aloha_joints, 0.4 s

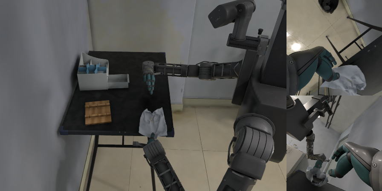R joints 49 34 -43 55 149 -101 -88, 525 -185 896, -33 81 -48, -10 47 88, 36, tips 15 21 124, 23 72 125, 6 72 125, -10 40 66. L joints 8 41 -30 122 66 -63 146, 430 53 793, 26 -96 -11, 3 -10 99, 28, tips 15 -25 124, 21 -69 125, 4 -68 125, -12 -69 122. Torso joints 235. Base. Camera 175 896 1737, 27 -74 -61, -94 -35 2
[0.146, 0.721, -0.529, 2.137, 1.148, -1.099, 2.542, 0.30, 0.015, -0.025, 0.124, 0.021, -0.069, 0.125, 0.004, -0.068, 0.125, -0.012, -0.069, 0.122, 0.847, 0.598, -0.748, 0.964, 2.608, -1.770, -1.535, 0.38, 0.015, 0.021, 0.124, 0.023, 0.072, 0.125, 0.006, 0.072, 0.125, -0.010, 0.040, 0.066, 0.235, 0.000, 0.000, 0.000]

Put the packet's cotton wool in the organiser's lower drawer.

[0.145, 0.722, -0.529, 2.138, 1.148, -1.098, 2.542, 0.13, 0.015, -0.035, 0.125, 0.021, -0.061, 0.126, 0.004, -0.058, 0.126, -0.012, -0.059, 0.122, 0.847, 0.598, -0.748, 0.965, 2.608, -1.769, -1.535, 0.37, 0.015, 0.021, 0.124, 0.023, 0.072, 0.125, 0.007, 0.072, 0.125, -0.010, 0.040, 0.067, 0.235, 0.000, 0.000, 0.000]
